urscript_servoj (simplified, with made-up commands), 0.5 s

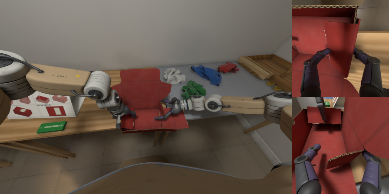R joints 60 49 -101 90 -5 23 139, 413 -120 850, 21 88 -41, 98 -21 6, 101, tips 0 -62 145, 0 56 148. L joints 94 9 -112 102 -60 -11 91, 376 67 853, 16 -15 -98, 1 99 -15, 55, tips 0 37 146, 0 -35 146. Torso joints 509. Base. Head -7 51. Camera 97 -12 1373, 63 -8 -78, -12 -99 0
right: servoj([1.0466, 0.8485, -1.7547, 1.5761, -0.0843, 0.4060, 2.4187])
right: rq_move(50)
right: set_thumb([0.000, -0.062, 0.145])
right: set_index([0.000, 0.056, 0.148])
left: servoj([1.6410, 0.1524, -1.9516, 1.7724, -1.0492, -0.1941, 1.5958])
left: rq_move(144)
left: set_thumb([0.000, 0.037, 0.146])
left: set_index([0.000, -0.035, 0.146])
set_torso([0.509])
set_base([0.000, 0.000, 0.0000])
set_head([-0.1234, 0.8843])

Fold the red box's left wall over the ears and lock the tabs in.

right: servoj([1.3168, 0.7769, -1.8131, 1.5735, -0.4668, 0.4176, 2.7324])
right: rq_move(52)
right: set_thumb([0.000, -0.059, 0.146])
right: set_index([0.000, 0.058, 0.146])
left: servoj([1.6393, 0.1461, -1.9530, 1.7705, -1.0525, -0.1961, 1.6007])
left: rq_move(180)
left: set_thumb([0.000, 0.031, 0.145])
left: set_index([0.000, -0.026, 0.145])
set_base([0.000, 0.000, 0.0001])
